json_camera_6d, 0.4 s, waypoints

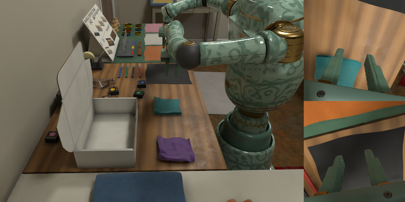R 95 -320 1406, 0 82 57, 100 0 0, 35. L 97 -133 1140, 0 82 57, 100 0 0, 35. Base. Camera 648, 0 -82 -57
{"right": {"position": [0.095, -0.320, 1.406], "rotation": [0.000, -0.573, 0.819, 1.000, -0.003, -0.002], "gripper": 0.035}, "left": {"position": [0.097, -0.133, 1.140], "rotation": [-0.004, -0.567, 0.824, 1.000, -0.005, 0.002], "gripper": 0.035}, "base": [0.000, 0.000, 0.000]}

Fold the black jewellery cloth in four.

{"right": {"position": [0.094, -0.320, 1.405], "rotation": [0.000, -0.574, 0.819, 1.000, -0.003, -0.002], "gripper": 0.035}, "left": {"position": [0.096, -0.133, 1.140], "rotation": [-0.004, -0.567, 0.824, 1.000, -0.005, 0.002], "gripper": 0.035}, "base": [-0.001, -0.073, 0.000]}
